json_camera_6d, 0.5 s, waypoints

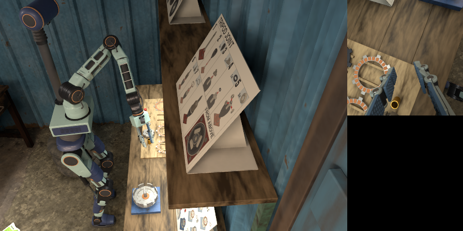R -152 154 1682, 25 89 38, -78 42 -46, 42. Base. Camera 2135, -2 -76 -65
{"arm": {"position": [-0.152, 0.154, 1.682], "rotation": [0.568, 0.177, -0.804, -0.783, 0.418, -0.461], "gripper": 0.042}, "base": [0.000, 0.000, 0.000]}

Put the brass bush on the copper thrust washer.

{"arm": {"position": [-0.155, 0.112, 1.776], "rotation": [0.506, 0.210, -0.836, -0.832, 0.376, -0.409], "gripper": 0.042}, "base": [0.000, 0.000, 0.000]}
